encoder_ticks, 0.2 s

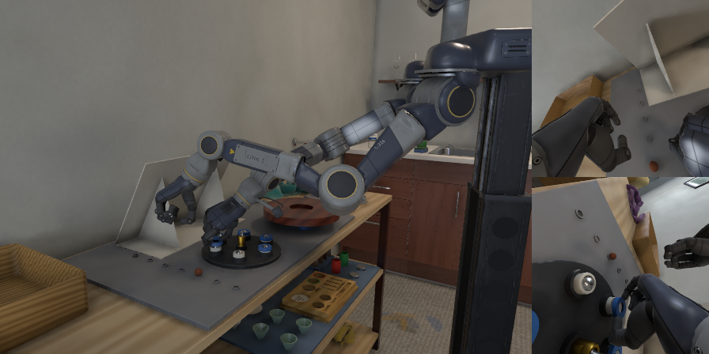R joints -20 63 -74 33 31 -36 -1, 634 163 53, 44 -24 -87, 47 88 0, 20, tips 16 23 107, 17 70 108, 6 44 68, -10 42 60, -22 40 55. L joints 27 55 -38 56 27 -67 6, 687 284 138, -2 0 -100, -100 -2 2, 9, tips 18 -30 106, 18 -64 108, 6 -43 74, -10 -41 66, -22 -39 59. Torso joints 650. Base. Camera 269 1132 455, 22 -96 -20, -97 -22 1
1823,2760,1208,2426,2402,1638,2042,20,16,23,107,17,70,108,6,44,68,-10,42,60,-22,40,55,2354,2677,1618,2686,2359,1287,2117,9,18,-30,106,18,-64,108,6,-43,74,-10,-41,66,-22,-39,59,650,0,0,2048

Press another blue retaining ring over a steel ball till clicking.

1814,2754,1209,2409,2399,1653,2043,16,16,25,105,17,67,107,6,44,68,-10,42,60,-21,40,55,2354,2677,1618,2686,2359,1287,2117,9,17,-29,106,17,-64,107,6,-43,74,-10,-41,66,-22,-39,59,650,0,0,2048
